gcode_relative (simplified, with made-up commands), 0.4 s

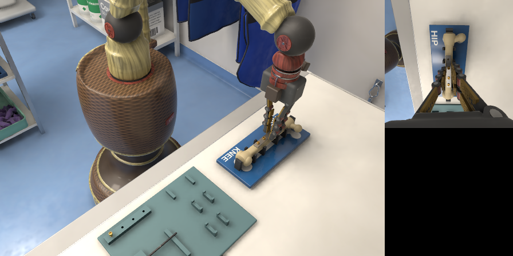R 638 -166 78, 0 0 -100, 97 -25 0, 14. Base. Camera 757 -825 730, -34 61 -72, 88 48 0

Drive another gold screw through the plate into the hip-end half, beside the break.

G91 G1 X1.6 Y-0.5 Z0.7 A0.0 B0.1 C18.4 S14.1
